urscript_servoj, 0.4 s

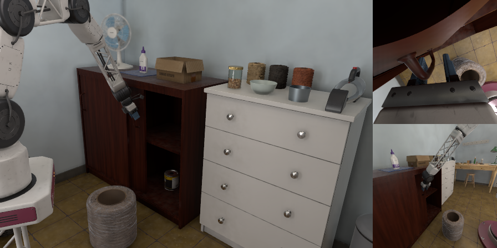R joints -54 21 54 66 -47 25 81, 635 738 664, 46 10 -88, 22 -98 0, 35. Camera 267 -981 1212, 37 87 -32, 92 -38 3
servoj([-0.9359, 0.3615, 0.9407, 1.1508, -0.8166, 0.4347, 1.4224])
rq_move(159)

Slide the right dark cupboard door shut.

servoj([-0.8717, 0.3155, 0.9714, 1.1902, -0.8488, 0.3882, 1.3987])
rq_move(254)
